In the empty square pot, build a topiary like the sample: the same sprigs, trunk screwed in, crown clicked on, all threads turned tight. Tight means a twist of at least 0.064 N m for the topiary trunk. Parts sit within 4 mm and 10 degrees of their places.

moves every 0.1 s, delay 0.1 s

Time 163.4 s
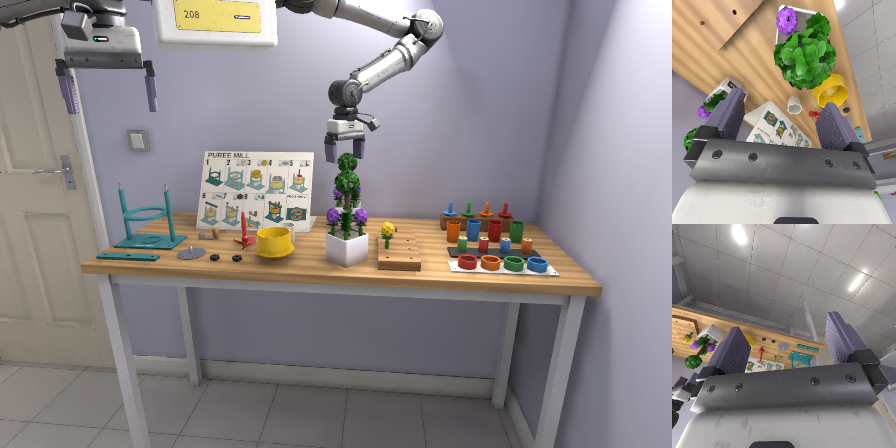C519 R418511405500600500409500459094e343472435 L507554542500600501422500438090e565466582

hold
hold
hold
hold
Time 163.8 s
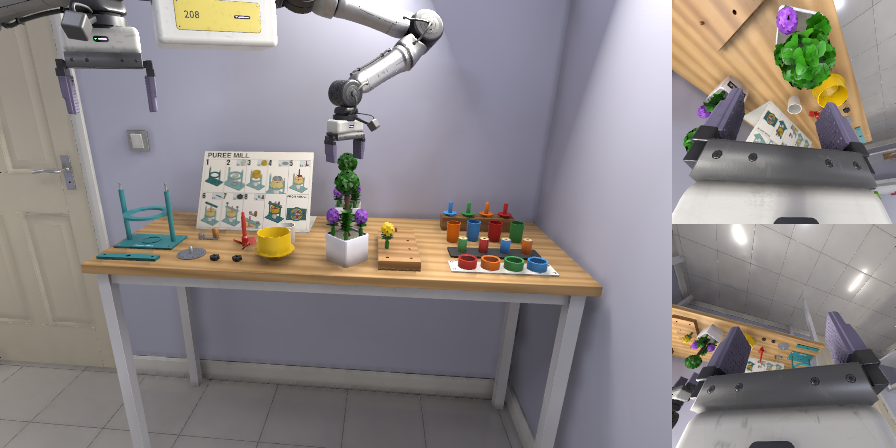C519 R418511405500600500409500459094e343472435 L507554542500600501422500438090e565466582

hold
hold
hold
hold
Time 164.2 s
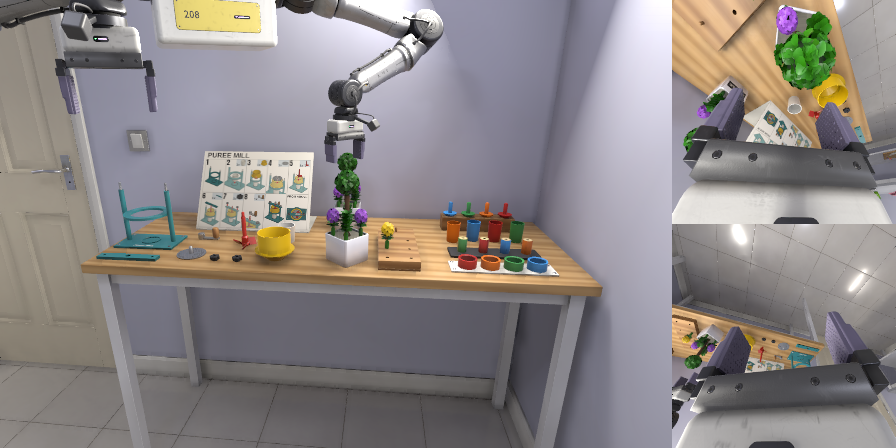C519 R418511405500600500409500459094e343472435 L507554542500600501422500438090e565466582

hold
hold
hold
hold
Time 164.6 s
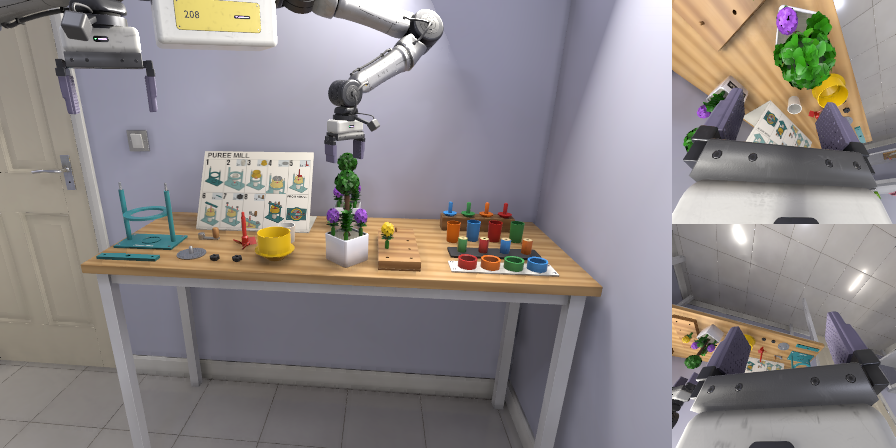C519 R418511405500600500409500459094e343472435 L507554542500600501422500438090e565466582

hold
hold
hold
hold
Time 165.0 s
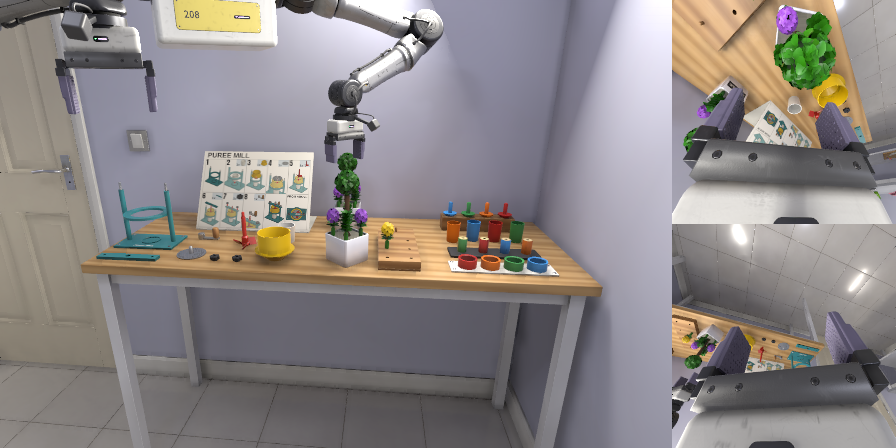C519 R418511405500600500409500459094e343472435 L507554542500600501422500438090e565466582

hold
hold
hold
hold
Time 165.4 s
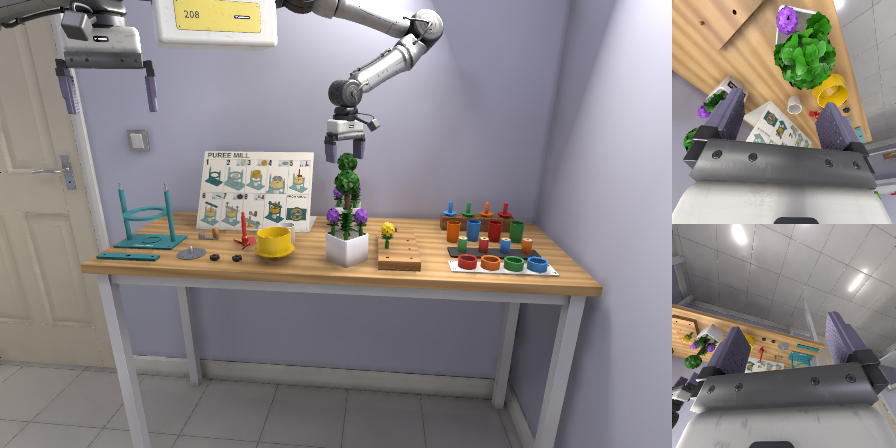C519 R418511405500600500409500459094e343472435 L507554542500600501422500438090e565466582

hold
hold
hold
hold
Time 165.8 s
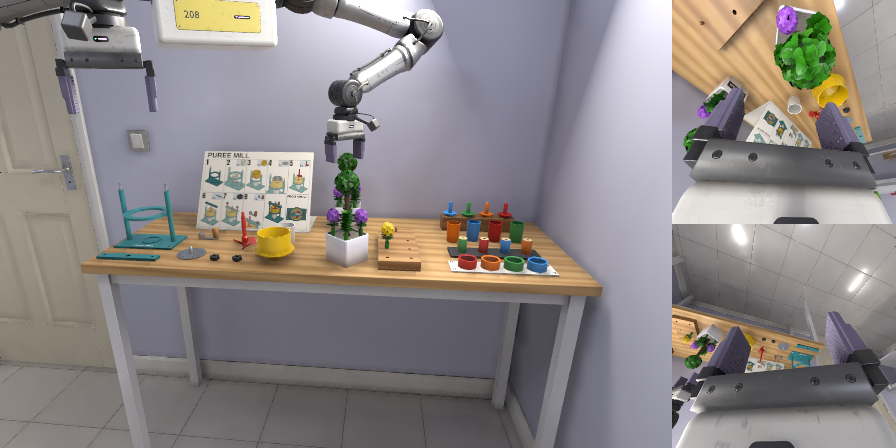C519 R418511405500600500409500459094e343472435 L507554542500600501422500438090e565466582

hold
hold
hold
hold
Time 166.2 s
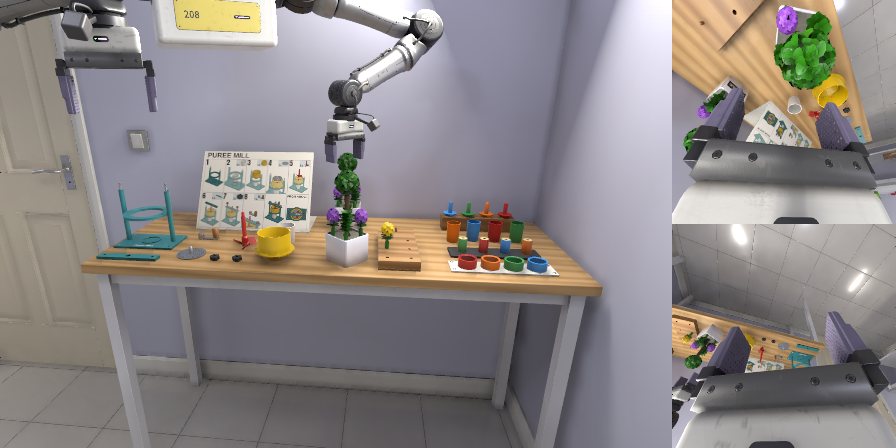C519 R418511405500600500409500459094e343472435 L507554542500600501422500438090e565466582

hold
hold
hold
hold
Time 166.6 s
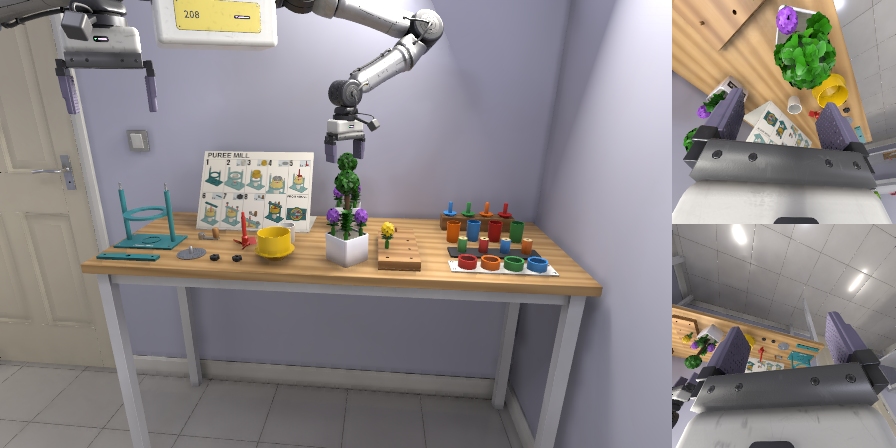C519 R418511405500600500409500459094e343472435 L507554542500600501422500438090e565466582

done
